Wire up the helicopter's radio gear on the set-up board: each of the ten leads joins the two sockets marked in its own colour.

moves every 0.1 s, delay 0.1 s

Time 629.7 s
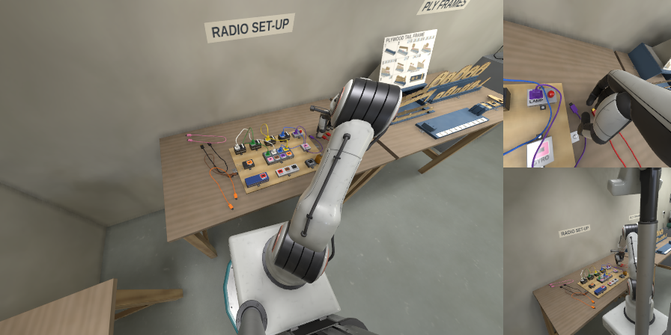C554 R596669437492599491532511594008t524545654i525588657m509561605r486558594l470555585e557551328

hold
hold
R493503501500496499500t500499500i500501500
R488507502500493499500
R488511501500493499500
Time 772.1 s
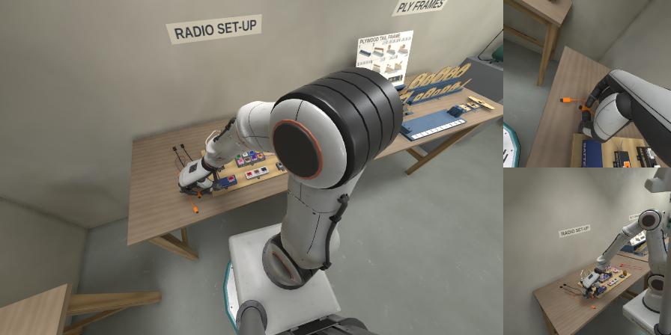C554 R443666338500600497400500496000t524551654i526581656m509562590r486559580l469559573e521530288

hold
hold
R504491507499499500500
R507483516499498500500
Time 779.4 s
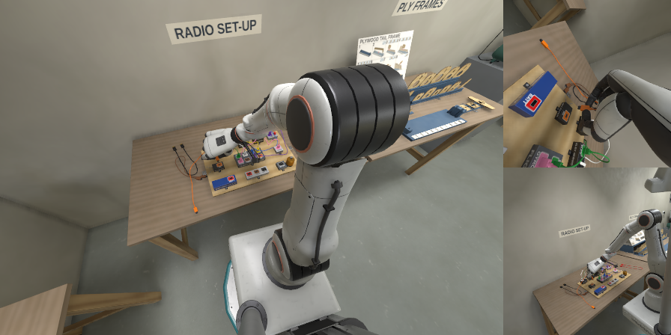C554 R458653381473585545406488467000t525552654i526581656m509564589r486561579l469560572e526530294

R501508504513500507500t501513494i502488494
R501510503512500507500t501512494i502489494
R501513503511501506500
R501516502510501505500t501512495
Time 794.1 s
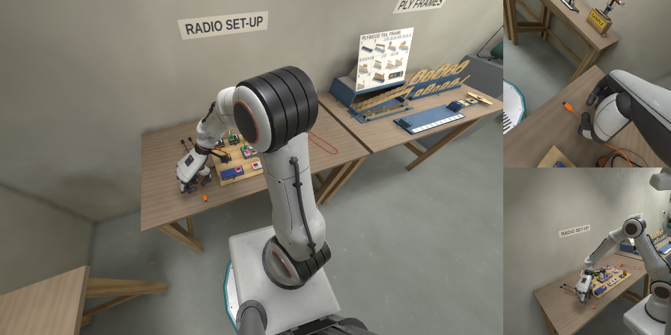C554 R441667347502600497419500441008t524545655i525588656m509561605r486558594l469555584e509537307

R512509482500512500500
R513513482500514501500
R510515487500512501500
R507517492500508500500
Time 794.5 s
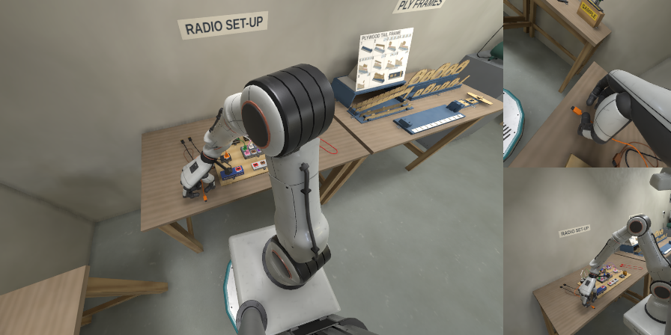C554 R445673340501600496409500457008t524545655i525588656m509561605r486558594l469555584e512535303

R504516495
R502514497500501500500
R501509499
R501505499
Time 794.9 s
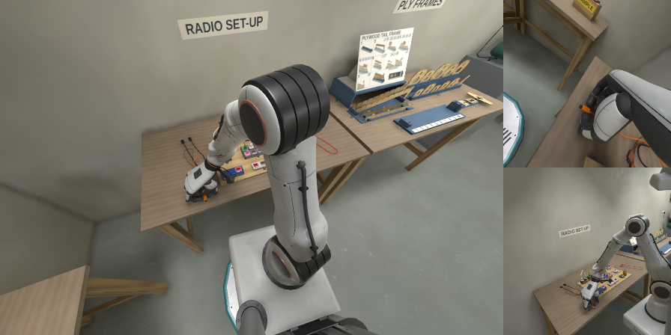C554 R446678339501600496408500461008t524545654i525587656m509561605r486558594l469555584e511536305

R502504499t501500500i500501501
Rt501503499i500498500m500501499r500500499l501500499
Rt501505498i501496499m500500496r500500496l501501496
Rt501507498i501493498m500500495
Rm500500495r500500496l501501496
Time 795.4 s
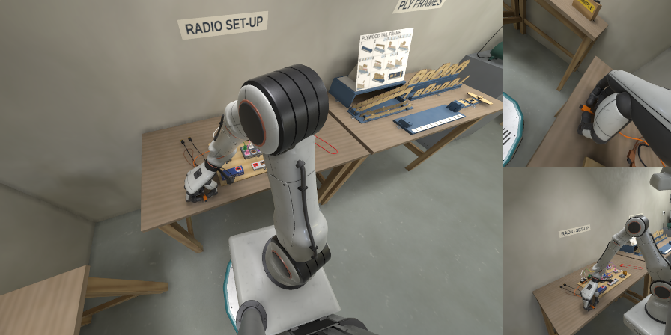C554 R446679339501600496408500461005t525548653i526586654m509562603r486558592l470556583e511536305

Rt500504500i500496500m500500495r500500496l501501497
R501499499t500504500m500500496r500501496l501501497
R501495499i500496500m500500496r500501496l500501497
R501491500t501506498i501495499m500500496r500501496l500501497
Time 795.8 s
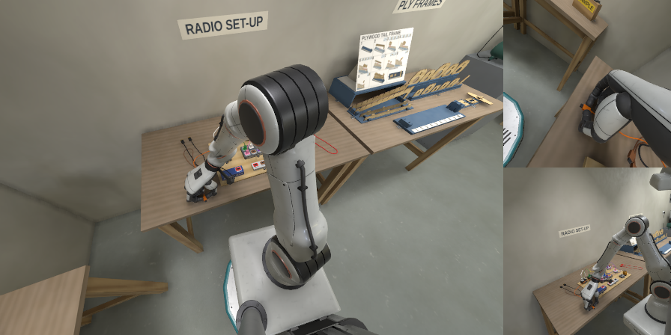C554 R446679339501600496408500461000t524551653i526582654m509562596r486558586l470557577e511536305

R501486500i501494498m500500496r500501496l500501497
R501482500t501507498m500501496r500501496l500501497
R501478499i501494498
R501478499m500502498r499502498l500501498
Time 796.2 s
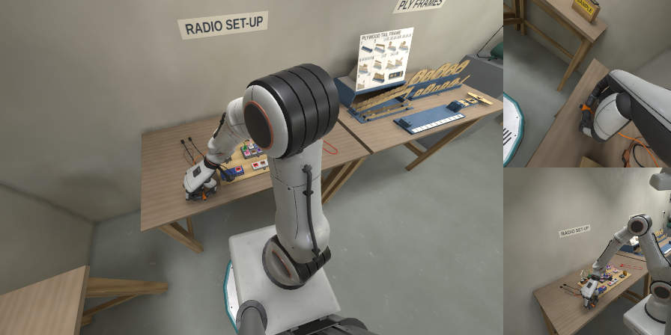C554 R446672339501600497408500461000t525552654i526582655m509562591r486559581l469559573e515533300

R501482500t501508497i501493497r499502498
R501490500
R501496500
hold
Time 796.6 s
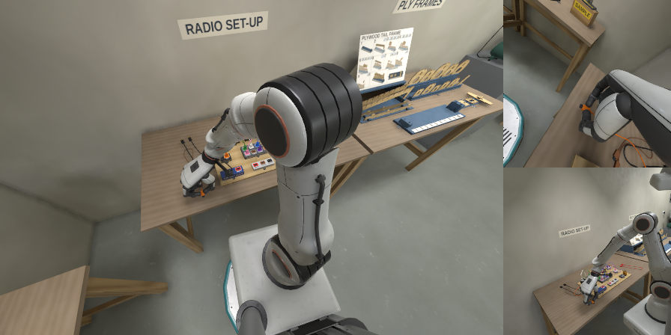C554 R446666339501600497408500461000t525552654i526582656m509564589r486561579l469560572e517532297

hold
R503489507
R506478516
R511471528498501499500
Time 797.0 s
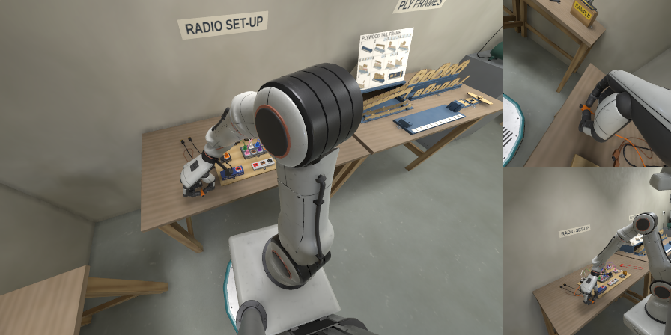C554 R447663341501600497408500461000t525552654i526582656m509564589r486561579l469560572e518532296

R516471537495501498500
R519479544494502497500
R521489548494502497500
R522498548494501497500
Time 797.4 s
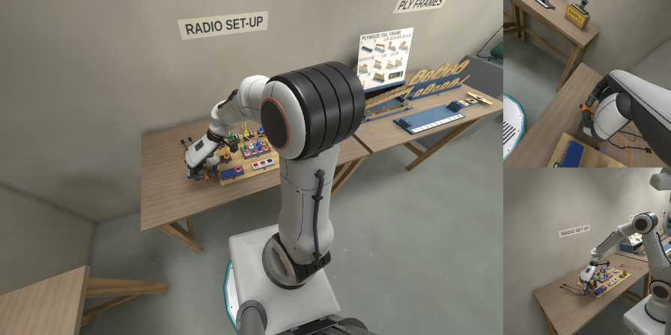C554 R452653355503600491407499462000t525552654i526582656m509564589r486561579l469560572e518533301

R521504545494501497500
R517511540495502497500
R514518535496502497500
R510525528498501498500
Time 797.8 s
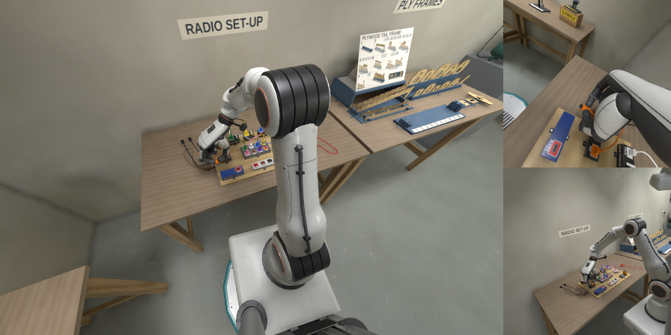C554 R461655376506598481406499465000t525552654i526582656m509564589r485561579l469560572e516544322

R507528523499500499500
R505524516
R504518511
R502509505
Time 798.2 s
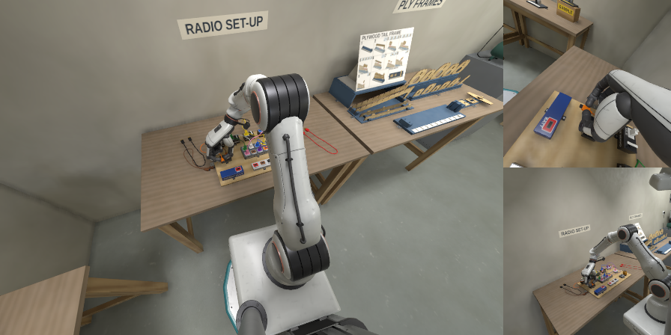C554 R464665385508597478406499465000t525552654i526582656m509564589r485561579l469560572e514550331

hold
hold
hold
hold
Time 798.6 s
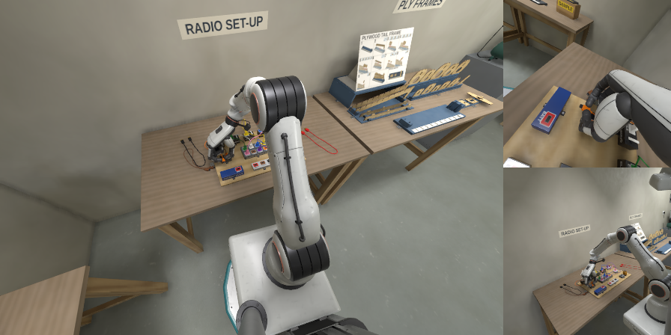C554 R464668386508597479406500465000t525552654i526582656m509564589r485561579l469560572e514552332

R501505498
R501511496t501507497i501493497
R501512497t501506497i501494498
R501508499
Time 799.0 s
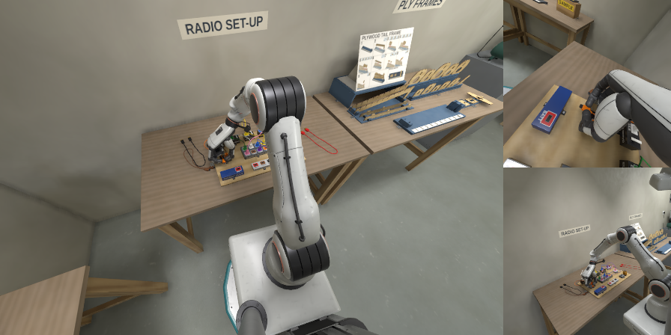C554 R464671386508597479406500465000t525552654i526582656m509564589r485561579l469560572e514553333

R501506500
R500506501t500506498
R500505502
R500505502
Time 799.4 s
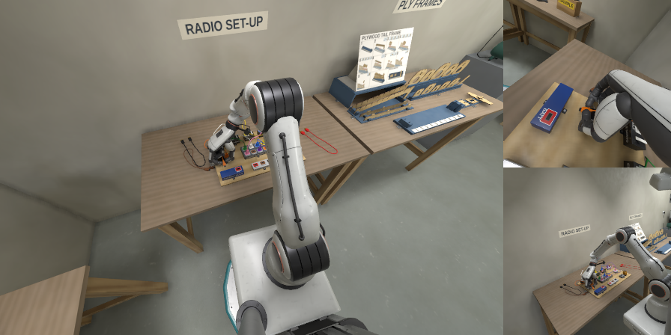C554 R464673386508598479406500465000t526552654i526582656m509564589r485561579l469560572e513554335

R500506501
R500507501
R500507500
R500508499
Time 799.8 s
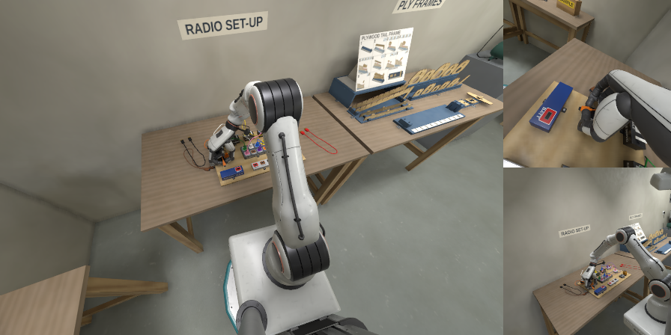C554 R464674387508598480406500465000t527552653i526582656m509564589r485561579l469560572e513554335

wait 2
R501506500t498505499i501495498m500500501r500500501l501499501
R501504500t498502500i500498499m500499506r500497504l501498505
R500504500t498498501i500501500m500497511r500499507l501497509
Rt497497502i499502501m499500509r500498508l501498507
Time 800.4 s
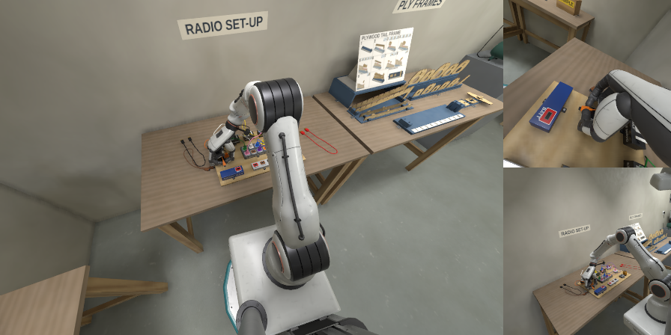C554 R464674386508598480406500465000t527552653i526582656m509563593r486559582l469558575e513554335

R500506500499500500500t497497502m500500505r500499506l500499504
R500507500t496497502i500501501m500500503r500499505l500500502
Rt495496502m500500503r500499506l500500502
Rt494496503m500500503r500500507l501500502
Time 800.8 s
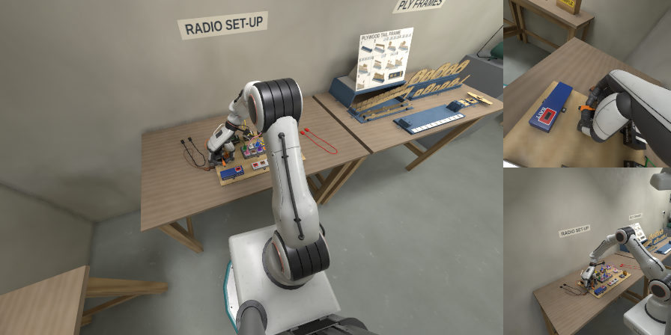C554 R463674387509598480406501465001t528551653i525585657m509562601r486558590l469556581e513554335

Rm500500503r500499507l501500502
Rt493496503m500500503r500500502l501500502
Rt492496503r500500498l501499502
R501506500t492495503i500499499r500500497
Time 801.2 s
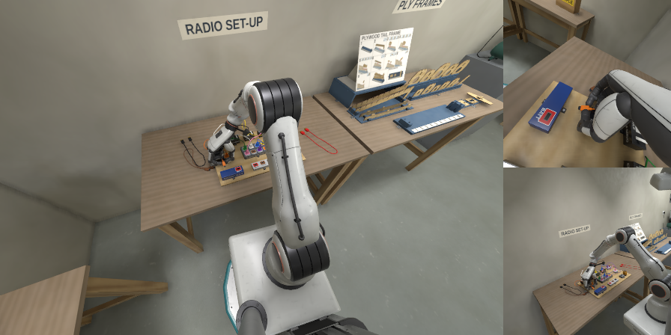C554 R463674387509598480406502465001t527551653i526585657m509561604r486557597l470556584e513554335

Rt491495503m499500501r500500498
hold
Rt491495503
hold
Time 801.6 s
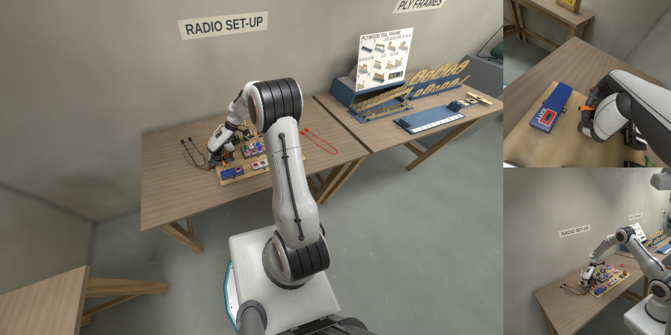C554 R463674386509598481406502466001t526550654i526584657m508561606r486557594l470555585e513553334

Rt491495503
hold
Rt495502500i500495498m500500499r500500499l500500499
Rt499512495i502487494m500500496r500500496l500501497
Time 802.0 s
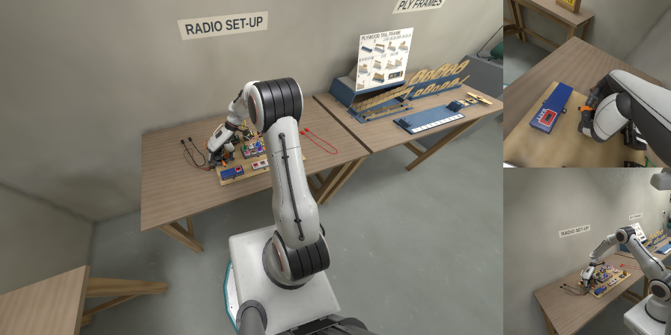C554 R463674386509598481406502466002t526550654i526584657m508561606r486557594l470555585e513553334

Rt501520490i504480489m501499495l501500496
Rt501522489i504480488m500500495r500500496l501501496
R500505500m500500495r500500496l501501496
R500500499i502480488m500500495r500500496
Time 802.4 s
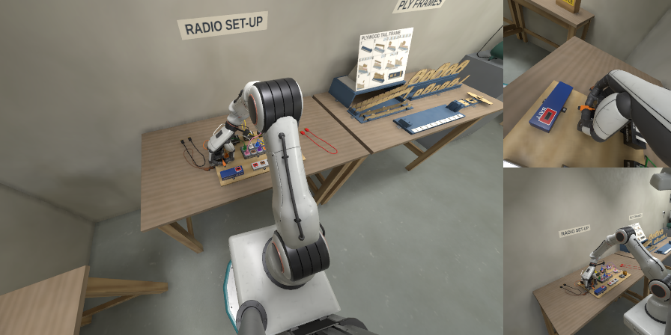C554 R464674387509598480406502465000t528552653i528582656m509561600r486557590l470556580e513554335

R500495498m500500496r500501496l500501497
R501488497t500522489i502479488m500500496r500501496l500501497
R503481495m500500496r500501496l500501497
R506476495500500501500m500501496r500501496l500501497
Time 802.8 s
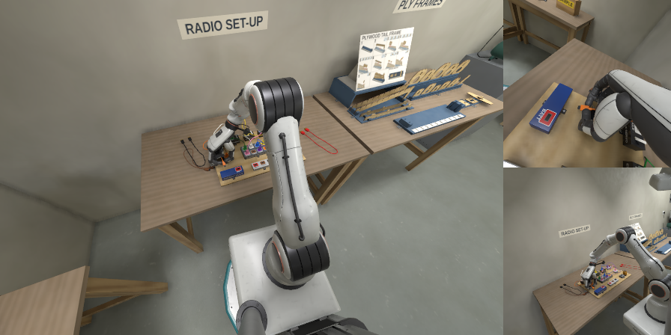C554 R464671385508598479406500465000t526554653i526582656m509561594r486558585l470558576e514551332

R508473496502500501500
R509470496505501502500m500502498r499501497l500501498
R510470495508501504500
R512471495510501504500m500502498r499502498
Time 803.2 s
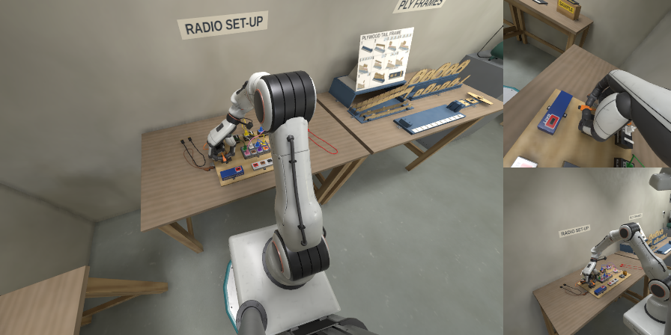C554 R466661384506598483406500466000t526554653i526582656m509563590r486558581l469559573e517546326

R515475494511501504500
R519479494512500505500
R523483495513500505500
R528487495514501506500
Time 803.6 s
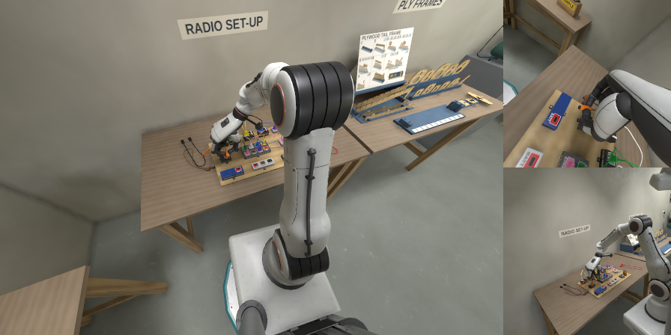C554 R472650383499600501406499467000t526554653i526582656m509564589r485560580l469559573e523536311

R532492495515501506500
R533497495516501506500
R532501495515501506500
R531504496515501505500
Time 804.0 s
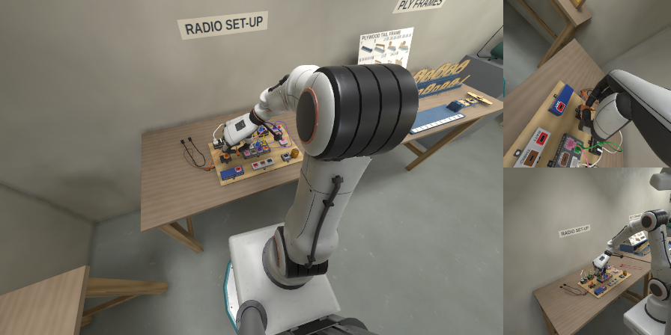C554 R486646383488595527405497468000t526554653i526582656m509564589r485560580l469559573e530530292

R530506498515501505500
R529509499514501505500
R529513500513501505500
R527517501512501504500
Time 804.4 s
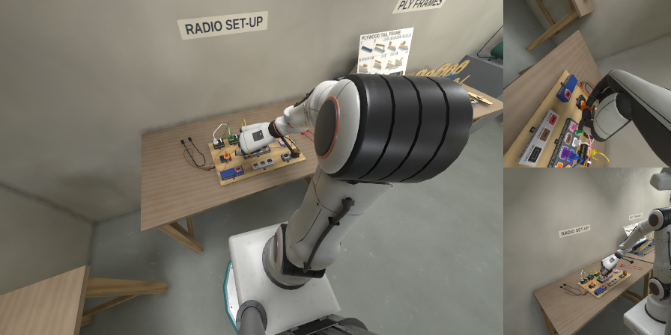C554 R499648384480585548405495469000t526554653i526582656m509564589r485560580l469559573e533529287

R525521503511501503500
R522525504509501503500
R520525505506501502500
R515520505503501500500
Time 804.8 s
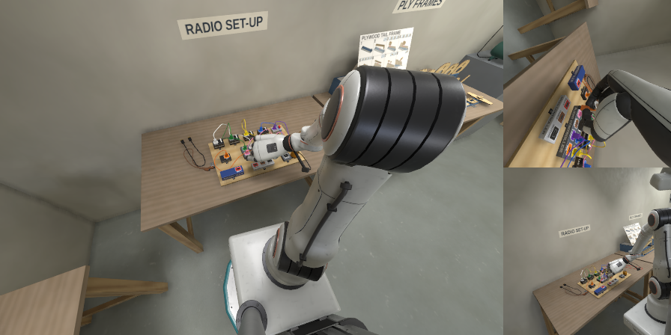C554 R509656386476576560405493470000t526554653i526582656m509564589r485560580l469559573e536530294

R510513504501500499500
R505506501
hold
hold
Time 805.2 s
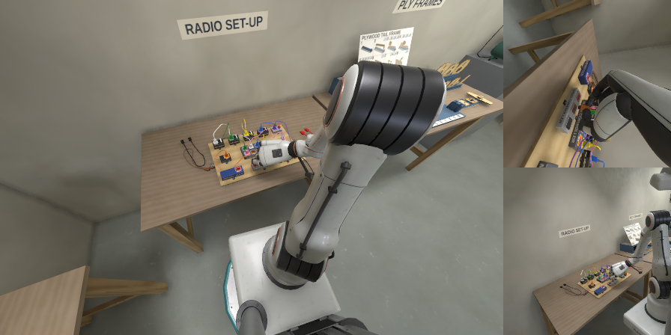C554 R513663387475574562405494470000t526554653i526582656m509564589r485560580l469559573e540533301

hold
hold
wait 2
R499499500
hold
